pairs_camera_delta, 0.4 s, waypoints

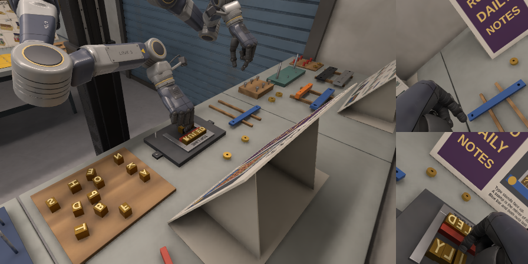R -51 -17 726, -4 80 60, 73 43 -53, 8, tips 15 31 124, 16 63 125, 7 45 63, -10 43 56, -22 42 51. L 150 -242 824, -7 79 61, -74 -45 50, 10, tips 15 -29 124, 15 -65 125, 6 -43 74, -10 -40 66, -21 -39 60. Base. Camera 1305, 5 -81 -59

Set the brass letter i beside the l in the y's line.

R: position x=+1 y=+0 z=+3 rotation rx=+0.0 ry=-0.1 rz=+0.1 grip=-8 thumb thumb_x=+1 thumb_y=+12 thumb_z=-4 index index_x=+2 index_y=-13 index_z=-4 middle middle_x=+0 middle_y=+0 middle_z=+0 ring ring_x=+0 ring_y=+0 ring_z=+0 little little_x=+1 little_y=-1 little_z=+1 | L: position x=+0 y=+0 z=+0 thumb thumb_x=+0 thumb_y=+1 thumb_z=+0 index index_x=+0 index_y=+0 index_z=+0 middle middle_x=+0 middle_y=+0 middle_z=+0 ring ring_x=+0 ring_y=+0 ring_z=-1 little little_x=+0 little_y=+0 little_z=+0 | base forward=+0 left=+0 turn_left=+0.0
